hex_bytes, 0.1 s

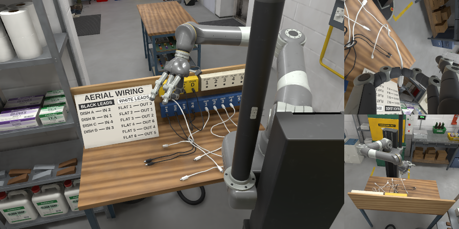R -33 597 918, -29 84 -45, -44 -54 -72, 0, tips 0 -12 159, 30 95 176, 0 9 160, -30 95 176. Base. Camera 944, -3 59 80, 100 4 0

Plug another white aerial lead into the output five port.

8428E46D977E7868B1FFF800800800800800800800800800800800800800800800
